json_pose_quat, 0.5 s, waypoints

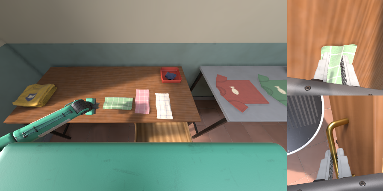R 110 -148 694, 47 -1 -88, 88 0 47, 10. L 507 366 865, 53 0 -85, 85 0 53, 22. Base. Head 0 54. Camera 126 1 1538, 58 0 -81, 0 -100 0
{"right": {"position": [0.110, -0.148, 0.694], "rotation": [0.176, 0.685, 0.686, 0.167], "gripper": 0.010}, "left": {"position": [0.507, 0.366, 0.865], "rotation": [0.195, 0.681, 0.680, 0.192], "gripper": 0.022}, "base": [0.000, 0.000, 0.000], "head": [0.001, 0.948]}

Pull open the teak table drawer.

{"right": {"position": [0.094, -0.146, 0.691], "rotation": [0.162, 0.692, 0.685, 0.163], "gripper": 0.005}, "left": {"position": [0.506, 0.367, 0.865]}}
